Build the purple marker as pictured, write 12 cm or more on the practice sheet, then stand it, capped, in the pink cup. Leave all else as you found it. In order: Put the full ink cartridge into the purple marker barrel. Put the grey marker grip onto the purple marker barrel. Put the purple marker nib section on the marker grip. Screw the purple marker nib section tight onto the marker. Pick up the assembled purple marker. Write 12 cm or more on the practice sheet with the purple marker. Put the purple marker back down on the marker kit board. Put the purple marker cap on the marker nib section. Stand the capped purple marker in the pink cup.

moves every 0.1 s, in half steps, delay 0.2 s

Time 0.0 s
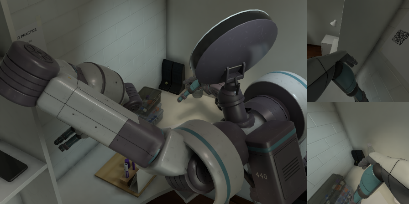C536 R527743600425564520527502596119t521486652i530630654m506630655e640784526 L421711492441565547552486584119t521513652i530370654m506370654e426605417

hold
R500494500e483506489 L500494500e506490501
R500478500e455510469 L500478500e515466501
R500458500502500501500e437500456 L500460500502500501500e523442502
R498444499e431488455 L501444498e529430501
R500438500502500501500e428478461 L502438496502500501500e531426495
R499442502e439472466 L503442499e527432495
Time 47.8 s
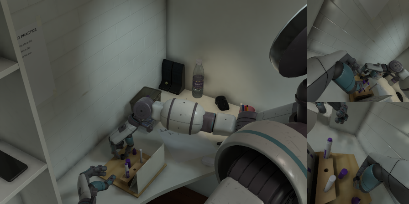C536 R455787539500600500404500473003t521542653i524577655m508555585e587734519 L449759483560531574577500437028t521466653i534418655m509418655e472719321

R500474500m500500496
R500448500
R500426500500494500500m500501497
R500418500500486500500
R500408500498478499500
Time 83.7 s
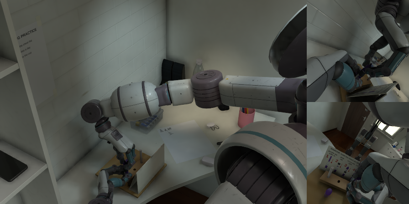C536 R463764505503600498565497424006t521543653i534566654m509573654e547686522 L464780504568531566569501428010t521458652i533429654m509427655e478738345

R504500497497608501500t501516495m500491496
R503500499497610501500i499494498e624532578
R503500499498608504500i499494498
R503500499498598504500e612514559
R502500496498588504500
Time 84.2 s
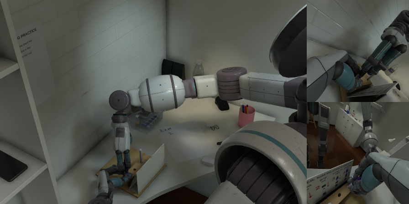C536 R463764505500600498474498403005t521544653i533565654m509573654e575694542 L464780504569531566569500428010t521458652i533428654m509427655e478738345

R500500496498582504500
R500500496498574504500e558488531
R499500497498566504500e546496520
R501500498499562502500
R501502498499564502500
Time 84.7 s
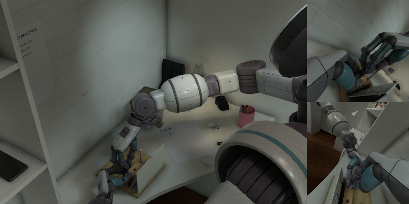C536 R463764504498600499421498439005t521544653i533565654m509573654e590693550 L464780504569531566569500428010t521458652i533428654m509427655e478738345

R499500497501564503500
R497502496501564503500
R499502497502568501500
R498500499502578501500
R496500498502586501500
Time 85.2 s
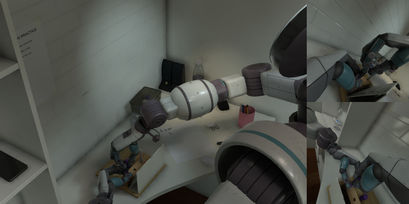C536 R463764504497600499400497492005t521544653i533565654m509573654e597697551 L464780504569531566569500428010t521458652i533428654m509427655e478738345

R496502498504596502500i499495498m499490496
R496502498504604500500e437562434
R497500496503608499500
R495500497504610497500e409546413
R496502498504610497500
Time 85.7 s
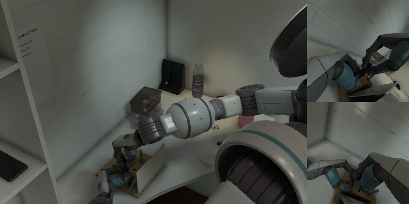C536 R463764504497600501435497576004t521544653i534565654m509573654e586716535 L464780504568532566569500428010t521458652i533428655m509427654e478738345

R496502498505598498500
R499502497504560497500e443516443
R501500498504522497500t501511497i499497499m500493497
Rt500503499i500499499m500498499
Rt500499500i500501500m500501500
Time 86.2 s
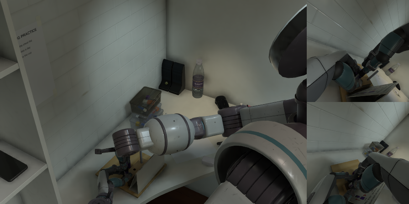C536 R462764504500600503495497600005t521543653i534565654m509572654e570723518 L464780504569531566569500428010t521458652i533428654m509427655e478738345

hold
R499500497i500501500m500501500
Rt500499500i500501500m500501500
Rt500497500i500503500m500503500
Rt500492500i501511500m500508500
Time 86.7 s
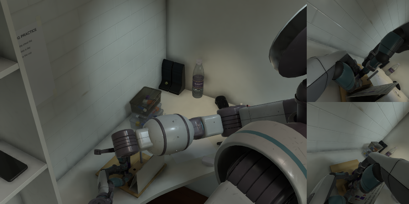C536 R462764504500600504495496600009t521542653i534567654m509575654e570723518 L464780504568531566569501428010t521458652i533428654m509427655e478738345

Rt500494500i501515500m500509500
Rt500497500i499513500m500504500
Ri499505501m500499500
Ri499500501
hold
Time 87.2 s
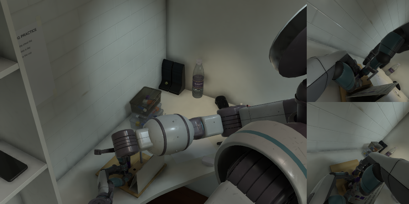C536 R462764504500600504495496600027t521535653i534582654m509583654e570723518 L464780504568531566569500428010t521458652i533428654m509427655e478738345

R502500501i500498500
R504500500500492500500
R504500502500454500500
R504500502500414500500e572470580
R505498504498396499500
R505498504497392501500e590452590
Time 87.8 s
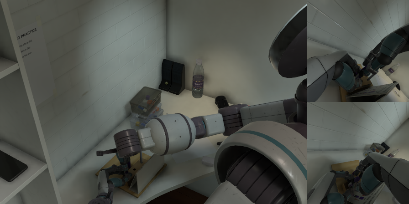C536 R462764504500600504474496596024t521535653i534580655m509580654e577720526 L463780504569531566569500428010t521458652i533428654m509427655e478738345

R502500501496392503500
R502498501496392503500e574440572
R502496501496400503500
R501496503495408502500
R500502500496418500500
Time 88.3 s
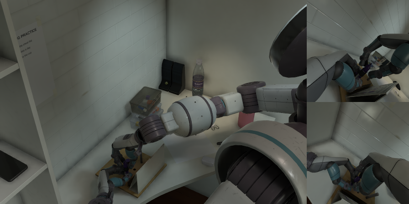C536 R463764504498600503406497533024t521535653i534580655m509580654e596706546 L464780504568531566569501428010t521458652i533428654m509427655e478738345

R498498504496428500500e497438530
R498498504496434500500 Lt502485496i499510497
R498496504497436501500e477444515
R498498504497438501500
R496496503497440501500
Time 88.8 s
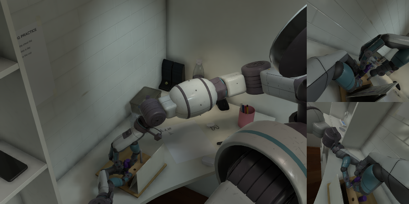C536 R463764504497600500406497466024t521535653i534580655m509580654e595691552 L464780504568531566569500428010t521459652i534429655m509427654e478738345

R497500501496440498500
R496498498498432499500e458536468
R497498501498424499500
R498502499498416499500
R496498500500406500500
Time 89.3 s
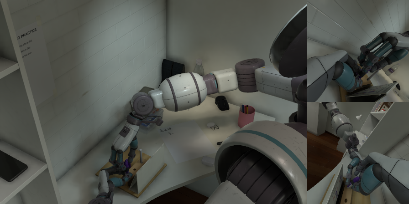C536 R463764505497600498441496420024t521535653i534580655m509580654e585695547 L464780504568531566569500428010t521459653i534429655m509427654e478738345

R496500498501398498500
R496500498502394496500e373468423
R496498498502392496500
R497498496502390496500
R498500495502392496500e397462414
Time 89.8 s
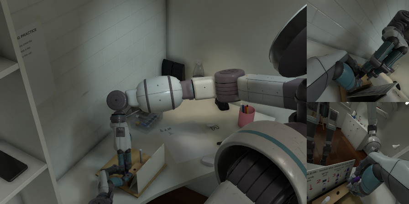C536 R463764505499600496524496403024t521535653i534580655m509580654e558691530 L464780505568531566569500428010t521459653i534429655m509427654e478738345

R497498496504392497500
R498496499505402498500t500501500i500498500m500498500
R498498499504440497500t500504500i500495500m500495500
R500498500503478499500i500495500
R501500503503496499500t500504500i500494500m500495500
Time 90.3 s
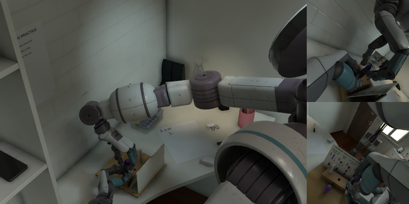C536 R462764504502600497589496455024t521536653i534580655m509580654e541684516 L464780504569531566569500428010t521459653i534429655m509427654e478738345

Rt500504500i500494500m500495500
Rt500504500i500494500m500495500
Rt500504500i500494500m500495500
Rt500501500i500498499m500499500
Rt501507498i499496498m500497498
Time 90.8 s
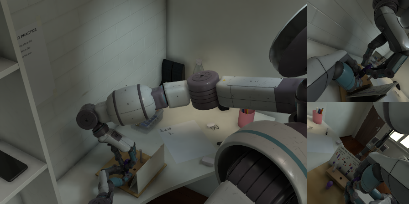C536 R462764505503600499593496464010t521541653i534571655m509572655e540683514 L464780504568531566569500428010t521459653i534429655m509427654e478738345

R500502500t502514495i498494497m500495497
Rt502518494i498492497m499493496
Rt502516495
Ri498491497m499492497
hold
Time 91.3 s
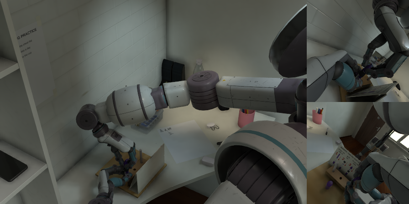C536 R462764505503600499593496464006t521544652i534570655m509571654e539684514 L464780504568531566569500428010t521459653i534429655m509427654e478738345

hold
R502500501500542500500e516506517
R502500501500586500500
R505500504500606500500e570528567
R505502504497608501500
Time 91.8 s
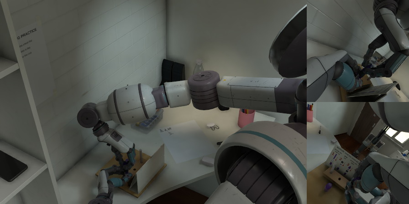C536 R462764504503600499579497439005t521544653i534569655m508570654e543685518 L463780504569531566569501428010t521459653i534430655m509427654e478738345

R504500502497610501500e607536587
R504500500497610501500
R503500499498610504500e625532581
R503500499498608504500
R504500500496598503500
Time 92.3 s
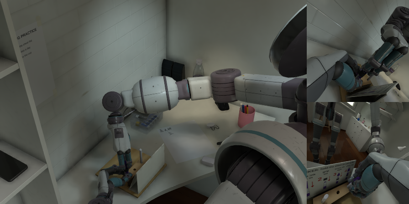C536 R463764504501600498493498400005t521544653i534569654m508570654e569693538 L464780504568531566569500428010t521459653i534429655m509427654e478738345

R503500499496588503500e594506548
R501500498498580504500
R500500496498572504500e563502526 Lt503484495i497509496m500508497
R502500496498566504500
R501500498499564502500
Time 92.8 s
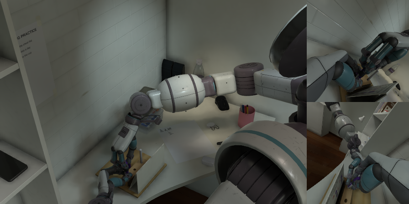C536 R463764504498600498425498434005t521544653i534569655m508570654e591695549 L464780504569531566569500428010t521459653i534429655m509427654e478738345

R501500498501564503500
R500502496501564503500
R500500496499564502500t501516495
R499500497500570500500
R498502499502578501500
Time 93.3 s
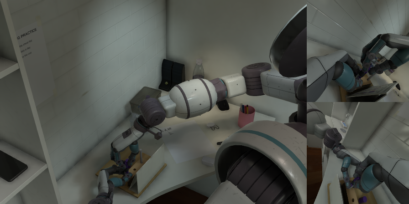C536 R463764504497600499401497486005t521544653i534569655m508570654e597698550 L464780504569531566569500428010t522459653i533429654m510427655e478738345

R498502499504586502500
R497500496502596501500
R497500496503606499500e437562434
R497500496503608499500
R496502498505608498500e409546413
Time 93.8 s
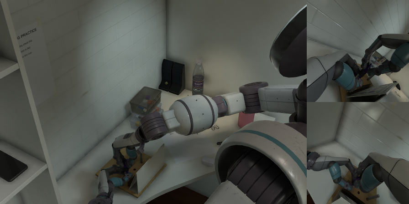C536 R463764504497600501421497562005t520544653i534569654m508571654e591715538 L464780504568532566569500428010t522459653i533429654m510427655e478738345

R496502498504610497500
R497500496504600497500e409528407
R500502496504562497500
Rt502511497i499495498m500494497
Rt500503499i500498499m500498499
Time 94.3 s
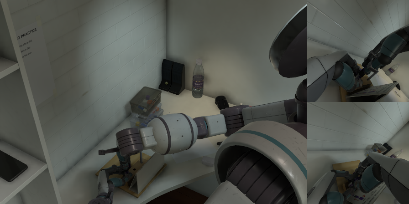C536 R462764503499600503494497600005t520544653i534569654m508571654e571724517 L463780504569531566569500428010t522459653i533429654m510427655e478738345

Rt500499500i500501500m500501500
hold
Ri499501500m500501500
Rt500499500i500501500m500501500
R500500500t500497500i500503500m500504500
